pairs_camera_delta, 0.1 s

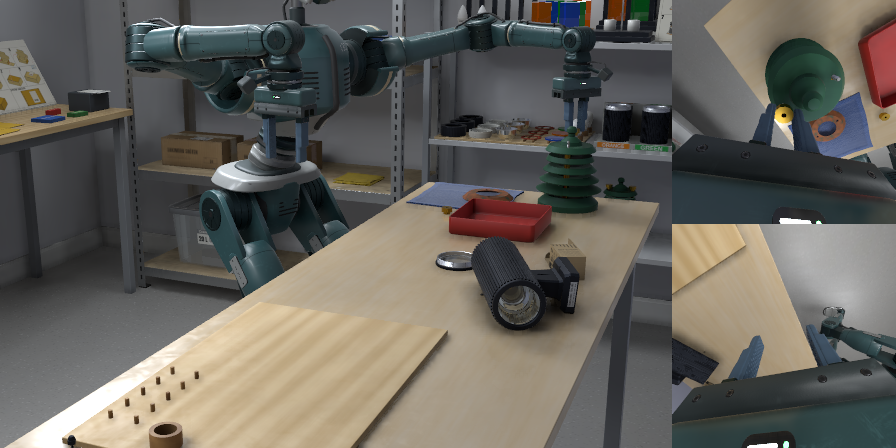R -92 -130 1683, 0 96 26, -81 -15 57, 61. L 582 -237 2229, 2 97 25, -93 11 -35, 24. Base. Camera 1311, -1 -96 -27

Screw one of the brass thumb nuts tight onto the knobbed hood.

R: position x=+0 y=+0 z=+0 | L: position x=+0 y=+5 z=+1 grip=-24 | base forward=+0 left=+0 turn_left=+0.0
